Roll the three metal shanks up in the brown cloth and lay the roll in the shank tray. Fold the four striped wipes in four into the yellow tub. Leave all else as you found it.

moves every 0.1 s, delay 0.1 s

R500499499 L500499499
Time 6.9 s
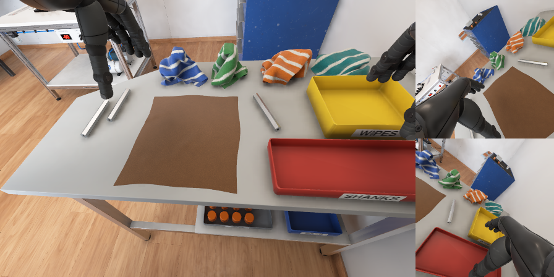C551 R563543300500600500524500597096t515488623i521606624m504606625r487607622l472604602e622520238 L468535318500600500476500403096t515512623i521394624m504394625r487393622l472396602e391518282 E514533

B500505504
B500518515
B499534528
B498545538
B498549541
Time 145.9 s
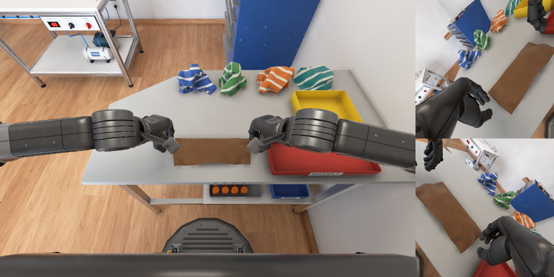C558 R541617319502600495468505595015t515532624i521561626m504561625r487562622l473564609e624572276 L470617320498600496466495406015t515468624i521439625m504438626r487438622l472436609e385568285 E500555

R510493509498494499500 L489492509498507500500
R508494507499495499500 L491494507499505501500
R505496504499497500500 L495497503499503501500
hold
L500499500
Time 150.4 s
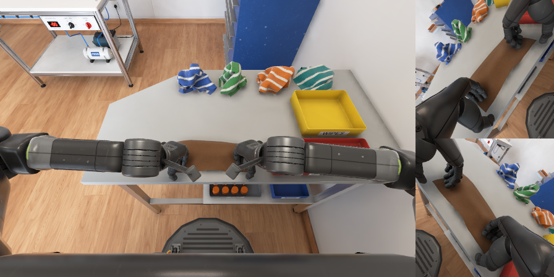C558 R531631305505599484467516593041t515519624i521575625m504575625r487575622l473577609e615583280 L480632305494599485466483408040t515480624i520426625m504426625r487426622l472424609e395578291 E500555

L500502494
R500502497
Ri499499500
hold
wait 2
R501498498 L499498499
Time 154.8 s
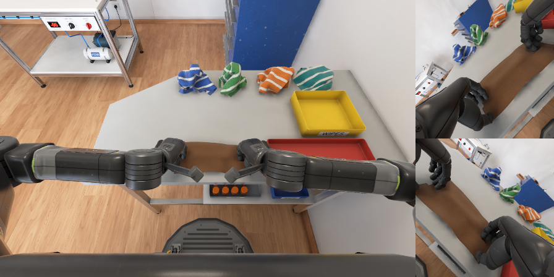C558 R532632310500600501480499598031t515524624i521569625m504570625r487570622l473572609e616587276 L480632311500600501479501402030t515476624i521430625m504430626r487429622l472427609e395583288 E500555

R500502499 L499503500e500498502
hold
R500502500m500500501 Lt500501500
Lm500499500
Rt500500501i500501501
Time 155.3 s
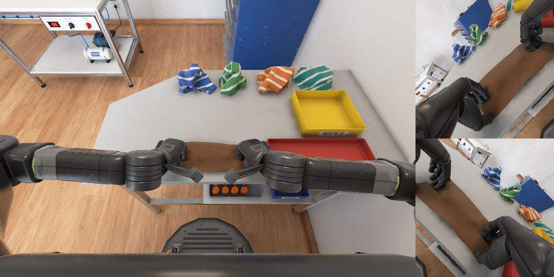C558 R532633311500600502480498598031t515524624i521569625m504569625r487570622l473572609e616587277 L480633311501600501478501402031t515476624i521430625m504430625r487429622l472427609e395582289 E500555

hold
Rt500502500i500498500m500497500r500496500l500497500 Lt500498500i500503500m500503500r500504500l500504500
R500502501t500506500i500494500m500495500r500494500l500495500 L500502501t500495500i500505500m500505500r500506500l500505500
R500502502m500495500r500494500l500495500 L500502502t500496500r500506500l500505500
R500502503t500505500i500495500m500495500r500495500l500495500 L500502503i500505500m500504500r500506500l500505500
R500502502i500498500m500498500r500496500l500495500 L499502503t500497500i500505500m500504500l500505500
R500502502t501509498i500495499m500498499r500495500l500494500 L500502504
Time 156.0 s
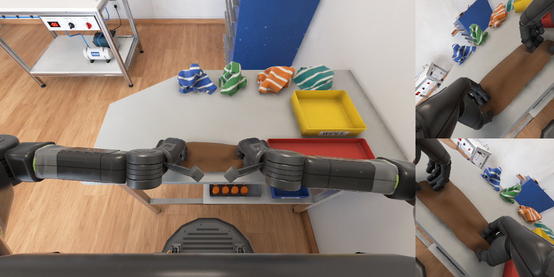C558 R531633311500600502480498598019t515530625i521563626m504563625r487563622l473566609e616587277 L481633312501600501478501402022t515472624i521436625m504436625r487437622l472434609e395582289 E500555

R500502503t502517495i500491497m500496498r500495500l500495500 Lt500497500m500502500
R500502503t502521493i499488496m500494498l500496500 L500502503t500496500
R500502503 L499502503t501496499i500502499r500504500l501504500
R500501502r500498500l500498500 Lt501489497i500507498m500503499r500506500l501505500
Rt501508497l500498500 Lt502482494i499510497m500505499l500505500
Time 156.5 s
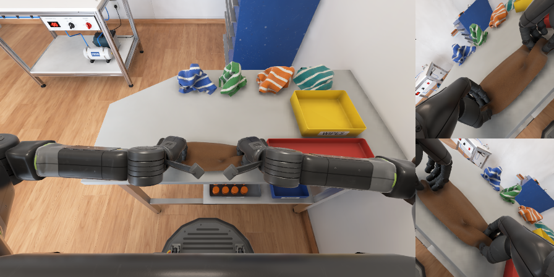C558 R531633313500600501480499598001t516542622i521557624m504559624r487557622l472559609e615587278 L481633313500600501478501402012t515467624i521441625m504440625r487441622l472439609e395582289 E500555

Rt501505498i500495499m500498500 Lt502483494i499509497
Rt501502499i500496499m500499500r500499500 Li499506498m500504499r500502500l500502500
Rt500499500i500498500l500499500 L500501500t501493498i500505499m500502500l500502500
Rt500498501m500500501r500499500 Lt501496499i500504499r500502500
Lt501495499i500505499m500502500l500502500
Rt500498501i500500501 Lt500497500i500503500r500502500
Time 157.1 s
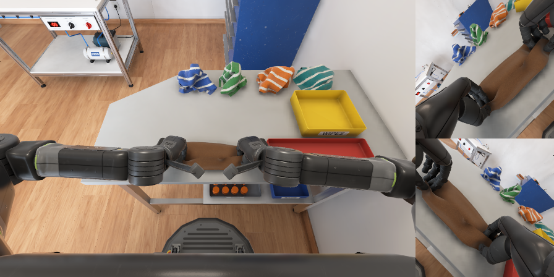C558 R531633313500600501480499598003t515539623i521556624m504558625r487555622l472557609e615587278 L481633314500600501478501402001t516461622i521445624m504443624r487447622l472445609e396582289 E500555

Lt500501500i500501500m500501500
R500499499498500500500t500494501i500505501m500505501r500504500l500505501 Lt500501500i500501500r500502500l500502500
R500497498497500499500t500487502i500512501m500511501r500512500l500511501 Lt500501500
R500496498496500499500t500483501i500517500m500515500r500517500l499517500 Lt500502501i500500501m500500501
R500494498495500499500t500486500i500515500r500512500l500514499
R500494497495500499500t500492500i500508500m500506500r500509500l501509499
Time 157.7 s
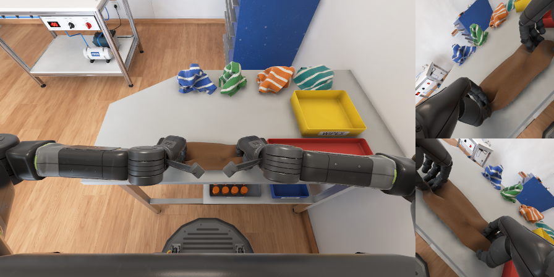C558 R531632312501600497480503598031t515524625i521570625m504571625r487568622l472570610e615586279 L481633314500600501479501402003t516463623i521446625m504444625r487449622l472447609e395582289 E500555

R500495497495500499500l501504500
R500496496495500499500 Lr500501500l500501500
R500496496495500499500i500499500l500501500
R500496495495500499500
R501496495495500499500
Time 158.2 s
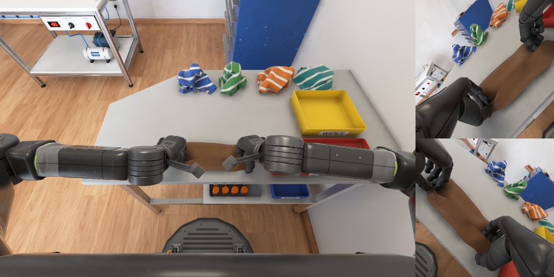C558 R531630310502599488480512597040t515519625i521575625m504574625r487575622l472577609e614585281 L481633314500600501479501402003t516464623i521447625m504444625r487450622l472448609e395582289 E500555

R501496494495500499500
R500496494495500499500
R500497495496500499500
R500498496497500499500
Lt500501500
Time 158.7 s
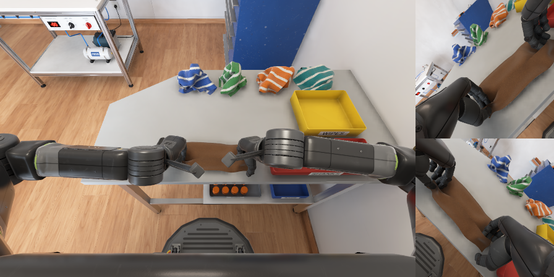C558 R532628307504598481480520596040t515519625i521574625m504574625r487575622l472577609e613584282 L481633314500600501479501402003t516464623i521447625m504444625r487450622l472448609e395582289 E500555

R500499499
hold
Lt500501501
hold
R500499499
R500500497498500499500
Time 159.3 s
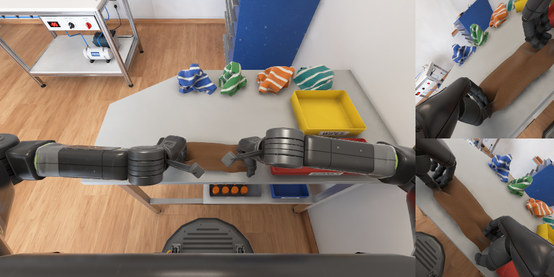C558 R532628306504598480480521596040t515519625i521574625m504574625r487575622l472577609e613584283 L481633314500600501479501402004t515464624i521447625m504444625r487450622l472448609e395582289 E500555

R499500496497500499500 Lt500501500m500501500r500501500
R498500495496500499500
R498500493496500499500
R498500492495500499500
R498500491494500499500
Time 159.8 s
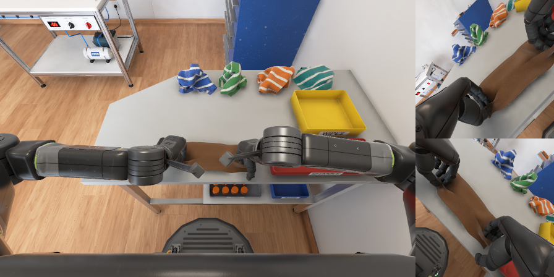C558 R531628303506596474481527594040t515519625i521574625m504574625r487575622l472577609e612584284 L481633314500600501478501402003t515464624i521447625m504445625r487451622l472448609e395582289 E500555

R497499491494500499500
R497499490494500499500
R496499491494500499500e494499506
R495500491495500499500
R494500492496501499500
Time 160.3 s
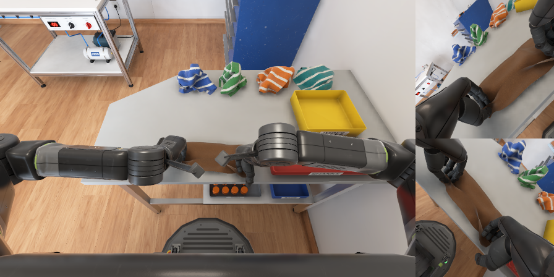C558 R530628298507593464481537591040t515519625i521574625m504574625r487575622l472577609e610585286 L481633314500600501478501402003t515464624i521447625m504445625r487451622l472448609e395582289 E500555

R493500492497503499500
R491500493497504499500
R491500494497504499500
R491500495498503500500
R494499497499502500500
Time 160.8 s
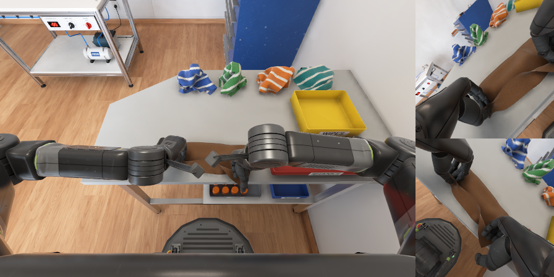C558 R526629295506591459487542590040t515519625i521574625m504574625r487575622l472577609e605587289 L481633314501600501478501402003t515464624i521447625m504445625r487451622l472448609e396582289 E500555

hold
R500499500500501500500
hold
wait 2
Lt500503501i501496501m500496501r500495500l500496501
Lt500508501i501489501m500490501r500486500l499490501
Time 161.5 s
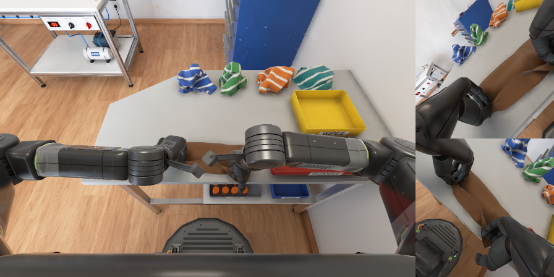C558 R525628294506591458488542590040t515519625i521574625m504574625r487575622l472577609e603588289 L481633314501600501478501402003t515464624i521447625m504445625r487451622l472448609e396582289 E500555

Lt500511500i500485500m500487500r500483500l500483500
Lt500511500i500485500m500488500r501489500
Lt500510500i500489500m500491500r500492500l501493499
Lt500508501i500492500m500493501l501495499
Lt500507501i500494500
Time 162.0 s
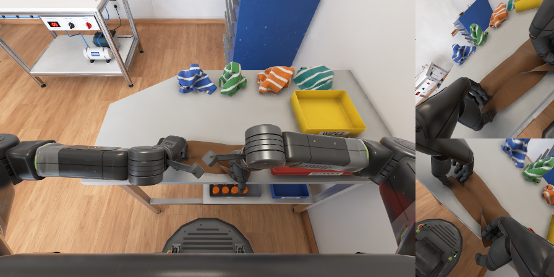C558 R525628294506591458488542590040t515519625i521574625m504574625r487575622l472577609e603588289 L481633314500600501478501402026t515473623i521432625m504432625r488433622l472431609e396582289 E500555

hold
Lt500497500i500499500m500499500r500503500l500503500
Lt501488498i500505500m500502500
Lt502481495i500509499m500505499
Lt502482495i500509498
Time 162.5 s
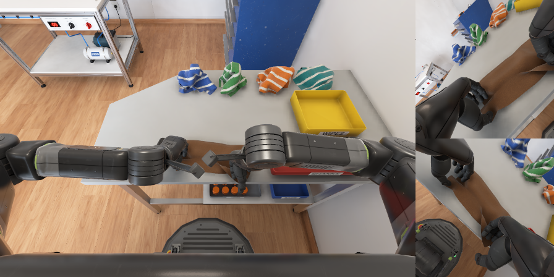C558 R525628294506591458488542590040t515519625i521574625m504574625r487575622l472577609e603588289 L481633314500600501478501402027t515471623i521430624m504429625r487433622l472431609e396582289 E500555

Lt501492498i500505499m500504500r500502500l500502500
Lt499502502i500501501r500503500l500503500
Lt499507503i500498501m500500501l500503500
Lt499507503i500498501m500500501r500503500l500503500
L500497499499500500500t499505502r500503500l500503500
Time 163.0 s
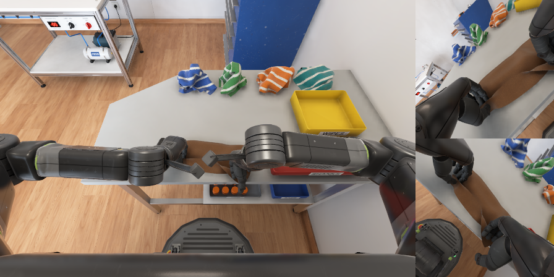C558 R525628294506591458488542590040t515519625i521574625m504574625r487575622l472577609e603588289 L481633314500600501478501402008t516459621i521438624m504435624r487436622l472434609e396582289 E500555

L500493499498500501500t499505502i500498501
L500488500497500501500
L500485500497500501500t500510502i500496501m500497501r500493500l500493500
L500484500497500500500t500510501i500495501m500496501l500491500
L499484500497501500500r500493500
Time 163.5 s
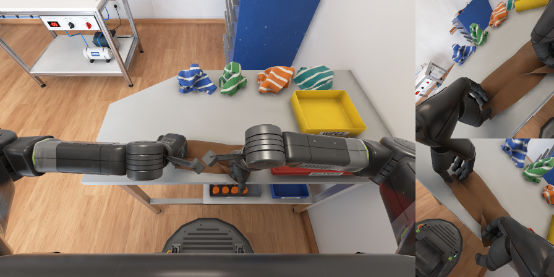C558 R525628294506591458488542590040t515519625i521574625m504574625r487575622l472577609e603588289 L481630313499600498479498402018t515467624i521435625m504434625r487438622l472435609e396580291 E500555

L494485502497501501500i500498500
L489487503498502501500
L482487505498503501500
L475487505497505501500
L469487507497506501500e470475478
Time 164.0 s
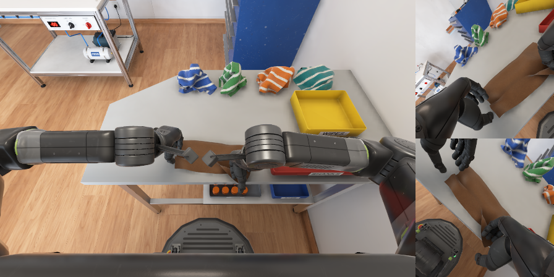C558 R525628294506591458488542590040t515519625i521574625m504574625r487575622l472577609e603588289 L476623314498600493476493403029t515475625i521431625m504431626r487431622l472428609e392574290 E500555

L466487507498506500500e470473473
L464488508498506500500
L464489508498507501500
L464490509498507501500
L467491508498506501500
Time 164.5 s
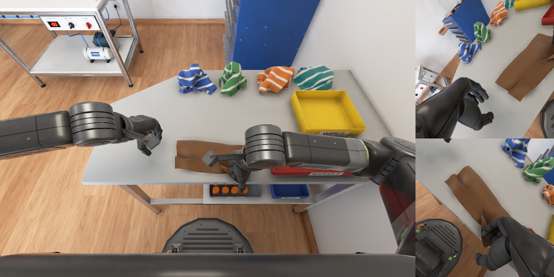C558 R525628294506591458488542590040t515519625i521574625m504574625r487575622l472577609e603588289 L461617318496599490467489406029t515475625i521431625m504431626r487431622l472428609e377563276 E500555

L471493507499505500500
L476494506499504500500
L484496503499503501500
hold
hold
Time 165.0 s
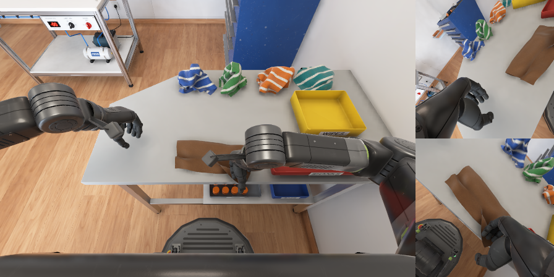C558 R525628294506591458488542590040t515519625i521574625m504574625r487575622l472577609e603588289 L446614322494599487458486411029t515475625i521431625m504431626r487431622l472428609e371557265 E500555

hold
L501499500
hold
R498499500500499500500 L499499500
R495499500 L498499501
R492498501500498500500 L496498502500501500500
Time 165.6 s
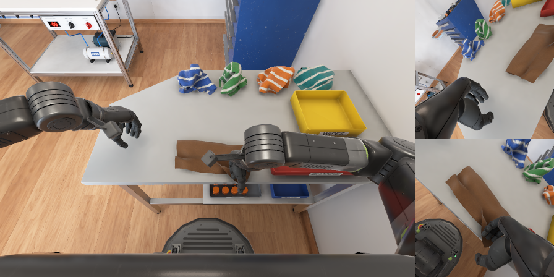C558 R525628294506591458488542590040t515519625i521574625m504574625r487575622l472577609e603588289 L445614322494599487457486411029t515475625i521431625m504431626r487431622l472428609e371557265 E500555

R489498502500497500500 L494497503
R487498502500497500500 L493497504501502500500
R485498501500497500500 L493497504
R485498501500497500500 L493497504500502500500
R486498501500497500500 L492497504500502500500
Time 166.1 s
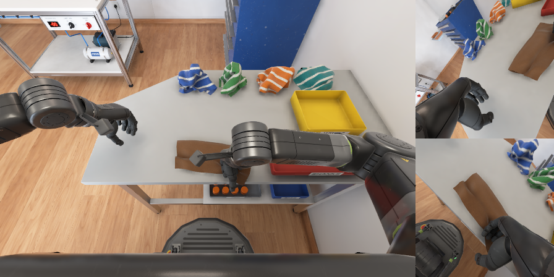C558 R518628295508591458483542589040t515519625i521574625m504574625r487575622l472577609e597589293 L442613324493599488455486412029t515475625i521431625m504431626r487431622l472428609e370556263 E500555

R486499501500496500500 L493497504
R485500500500496500500 L494497504501502500500
R484500500500496501500e485495511 L494497505
R484499500500496501500e486488514 L493498505501502499500
R484498501500496500500e485488513 L493497505501502499500
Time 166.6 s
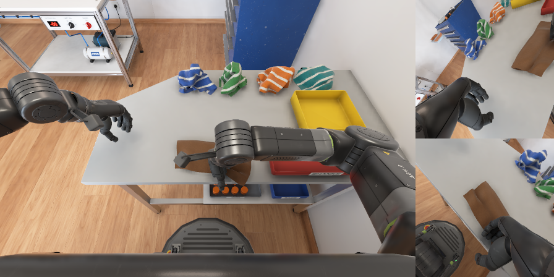C558 R510628296511590459477543588040t515519625i521574625m504574625r487575622l472577609e589589298 L438612326493599489452487413029t515475625i521431625m504431626r487431622l472428609e369555261 E500555

R484499500500496500500e483494510 L493497505
R483500500500496500500 L493498504501501500500
R484500500500496501500 L494499504501501500500
R484498500501496501500 L494498504501501500500
R485499500501497500500 L495498503501501499500
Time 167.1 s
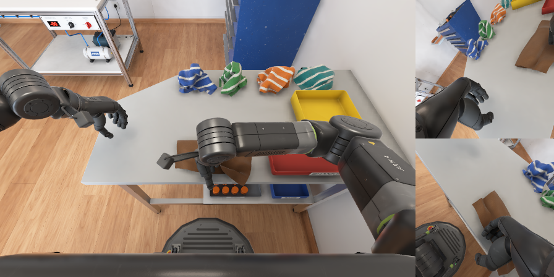C558 R501627296514590459471543586040t515519625i521574625m504574625r487575622l472577609e581586303 L434611329494599490450489414029t515475625i521431625m504431626r487431622l472428609e369554258 E500555

R485499500500497500500 L495499502
R484500500500497500500 L495499502501500500500
R484499501500497500500 L495499503
R484500501500497500500 L496499503
R484499501500497501500 L496499502
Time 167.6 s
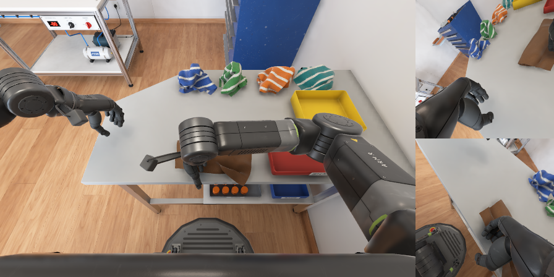C558 R493628297517590461467543584040t515519625i521574625m504574625r487575622l472577609e572586305 L431611331495600492449490414029t515475625i521431625m504431626r487431622l472428609e368554257 E500555

R484500501 L496499501501500500500
R486500501500498500500 L496499501
R488500500500498500500 L497499501
R490499500 L498499501
R492499500501499501500 L499499501
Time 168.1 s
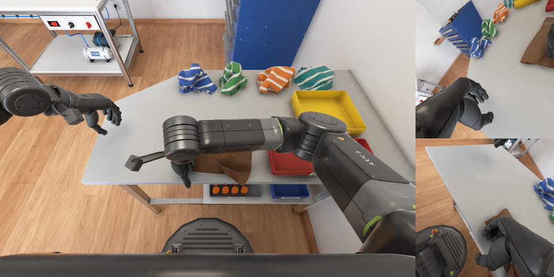C558 R486628297518590461463543582040t515519625i521574625m504574625r487575622l472577609e565586306 L429611332495600492449491414029t515475625i521431625m504431626r487431622l472428609e368553256 E500555

R495499500 L499499500
hold
R501499499500500500500
L501499500500500499500
hold
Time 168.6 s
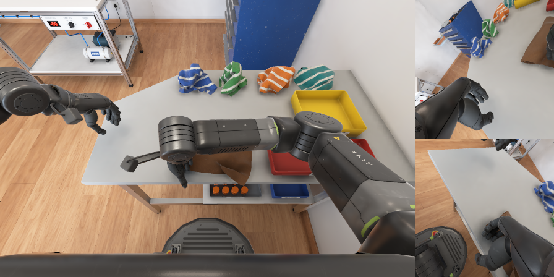C558 R484628297518591462462542583040t515519625i521574625m504574625r487575622l472577609e563586306 L428611332495600493449491414029t515475625i521431625m504431626r487431622l472428609e368553256 E500555

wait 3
L502498499
hold
L502498499
hold
hold
R505493500501501500500 L505500498499499501500
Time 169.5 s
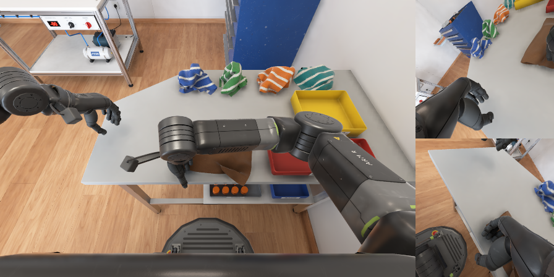C558 R484628297518591462462542582040t515519625i521574625m504574625r487575622l472577609e563586306 L428611332496600492449491414029t515475625i521431625m504431626r487431622l472428609e368553256 E500555

R510486500501502501500e508485506 L510500497
R515480501502504501500e513475510 L514501496498499502500
R518479502503505501500e516472511 L516501495497498502500
R520483501503506501500e518476508 L517502494497498502500
R522489502503507501500e520484504 L517502494498498501500
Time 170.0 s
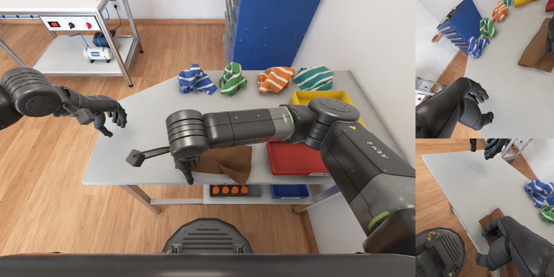C558 R489621298514592464467539586040t515519625i521574625m504574625r487575622l472577609e567579309 L434612330494599489452487413029t515475625i521431625m504431626r487431622l472428609e369555259 E500555

R527494503503509501500e525493498 L517501493498497501500
R532497504503511501500e530499494 L517502492498496501500
R536498506504513501500e533499492 L517501492498496501500
R539499507504515501500 L518502492498496501500
R541499507504516500500 L518501492498495501500
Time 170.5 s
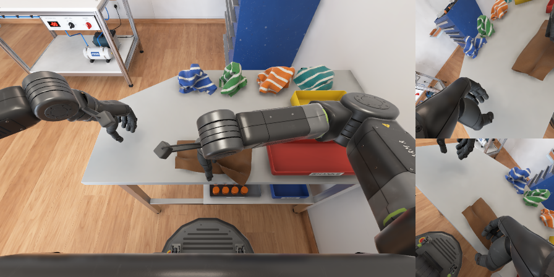C558 R504618300506595468483533593040t515519625i521574625m504574625r487575622l472577609e581574308 L442613326493599485457483411029t515475625i521431625m504431626r487431622l472428609e371556265 E500555

R541498507504517500500 L517501491498495501500e506501513
R538499506503516500500 L515501492498495501500
R534499506503515500500 L513501493499496501500
R528499505502513499500 L511501494499497501500
R521499504502511499500e515491494 L509501495
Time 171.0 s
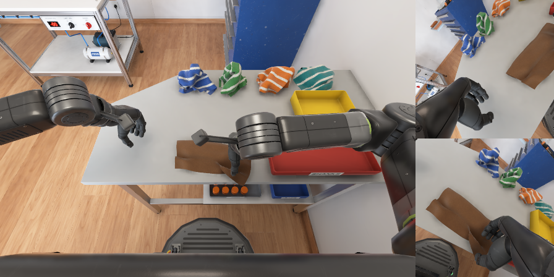C558 R522618304497596473510527596040t515519625i521574625m504574625r487575622l472577609e599574300 L449615323493598482465480409029t515475625i521431625m504431626r487431622l472428609e374558271 E500555

R514500503501509499500e510488498 L506501497
R509501502500507500500e506489499 L504501498
R506502501500505500500e504495499 L503500498
R505503501500505500500 L503500498
R504502500500504500500
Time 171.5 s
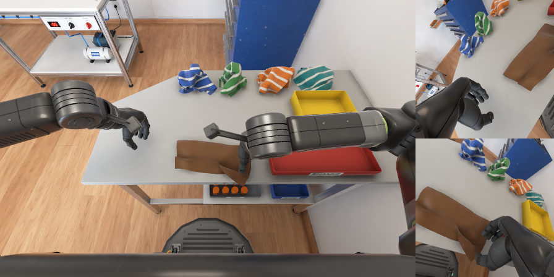C558 R528619305494597475522526594040t515519625i521574625m504574625r487575622l472577609e604570298 L451615322492598481466480408029t515475625i521431625m504431626r487431622l472428609e375559274 E500555

R503502500 L502499499
R502501500500501500500
hold
hold
hold
R497501499501496500500t500495500i500505500m500506500r500506500l500505500 L499499500
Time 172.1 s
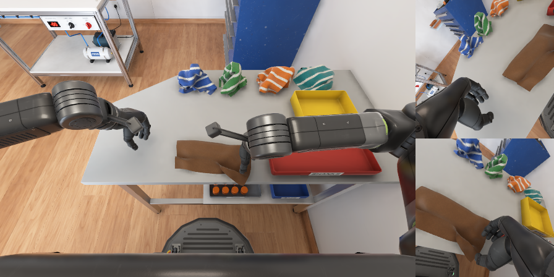C558 R529620306493597475526526593040t515519625i521574625m504574625r487575622l472577609e605571297 L452615321492598481465479408029t515475625i521431625m504431626r487431622l472428609e376559274 E500555

R494504498503493499500t500492500i500508500m500508500r500508500l500508500 L498499501
R491506497504489499500t500493500 L496499502500501500500
R489508496505488499500 L495498502
R488509496504487500500 L494497502501502500500
R489510496504488500500 L494497502502502499500
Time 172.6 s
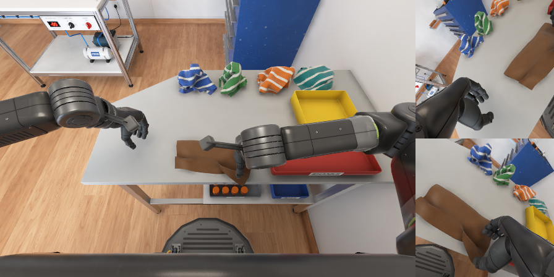C558 R525623305498598480511520597055t515512625i521582625m504582625r487582622l472585609e602572298 L450615322492598481465479409029t515475625i521431625m504431626r487431622l472428609e375559273 E500555

R491510497503491500500 L494497502501502499500
R492510496501493500500 L493497502501502500500
R493510497500495500500 L492496503501502500500
R494510497500496501500 L491496503501502500500
R494507496500497501500 L491497503501503499500
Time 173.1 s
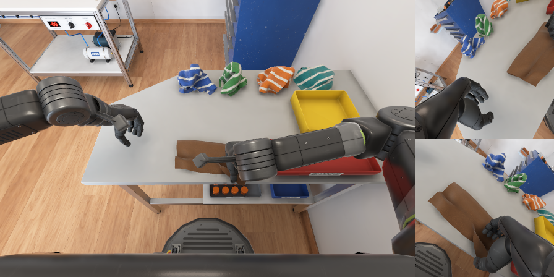C558 R520629304501598482497518598056t515511625i521582625m504582625r487582622l472585609e599575299 L446614324492598483461482410029t515475625i521431625m504431626r487431622l472428609e373558269 E500555

R494504494499497500500 L492498502501503499500
R493501493498498500500m500501500 L492499501501502500500
R492500493497498500500e491499505 L492499502501502500500
R492500494496498500500 L494499502501502500500
R492500494497498500500 L495499502501502499500
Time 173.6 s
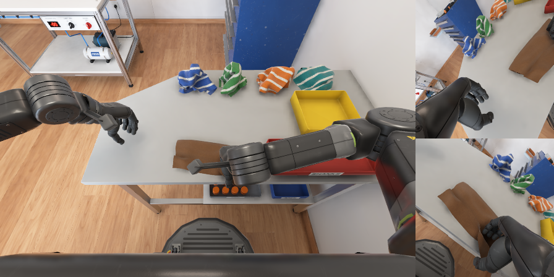C558 R516630301502598480493521598056t515511625i521582625m504582625r487582622l472585609e596577300 L441614325493599485457484411029t515475625i521431625m504431626r487431622l472428609e371556265 E500555

R492500494497498500500 L496500501
R491499494497498500500 L496499501501501500500
R491498495498498500500 L497499501501502500500
R491498495498498500500 L497499501
R492499496498498500500 L498499501501501500500
